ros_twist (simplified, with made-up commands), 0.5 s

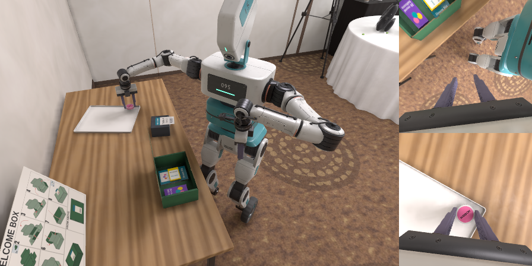R 166 -719 45, -11 -17 -98, -82 58 -1, 54. L 285 175 202, -17 0 -98, -93 -34 16, 50. Base. Camera 1016 448 953, -63 -43 -65, -56 83 0

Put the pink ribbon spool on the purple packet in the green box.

right_twist: {linear: {x: 0.042, y: 0.133, z: 0.137}, angular: {x: 0.04, y: 0.07, z: 0.32}}
right_gripper: {position: 0.037}
left_twist: {linear: {x: 0.000, y: 0.000, z: 0.000}, angular: {x: 0.00, y: 0.00, z: 0.00}}
left_gripper: {position: 0.050}
cmd_vel: {linear: {x: 0.000, y: 0.000}, angular: {z: 0.000}}
